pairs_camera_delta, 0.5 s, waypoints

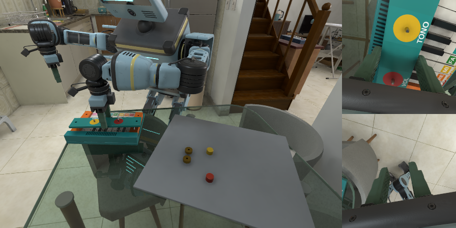R -555 -174 863, -2 83 56, -61 -45 65, 32. L -249 24 677, -3 83 55, -7 -55 83, 56. Base. Camera 479, 2 -83 -55

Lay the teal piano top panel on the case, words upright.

R: position x=+0 y=+0 z=+0 rotation rx=+0.1 ry=-0.5 rz=+0.2 | L: position x=-13 y=+0 z=+9 rotation rx=-0.1 ry=+3.3 rz=+2.2 grip=-10 | base forward=+0 left=+0 turn_left=+0.0
